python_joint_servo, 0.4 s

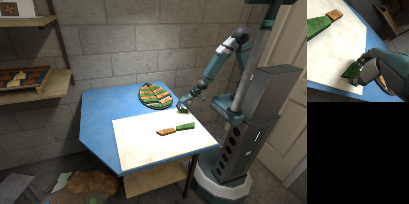R joints -69 18 143 -17 -8, 193 383 32, 8 -3 -100, 25 97 -1, 43, tips 15 15 125, 22 75 126, 4 71 125. Torso joints 567. Base. Camera -634 915 711, 79 -28 -54, -32 -95 2
arm.servo_j([-1.210, 0.306, 2.488, -0.295, -0.138])
arm.gripper.move(0.043)
arm.move_thumb(0.015, 0.015, 0.125)
arm.move_index(0.022, 0.075, 0.126)
arm.move_middle(0.004, 0.071, 0.125)
torso.move(0.567)
base.move(0.000, 0.000, 0.000)

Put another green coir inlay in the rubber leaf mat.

arm.gripper.move(0.028)
arm.move_thumb(0.016, 0.024, 0.124)
arm.move_index(0.021, 0.070, 0.125)
arm.move_middle(0.004, 0.073, 0.125)
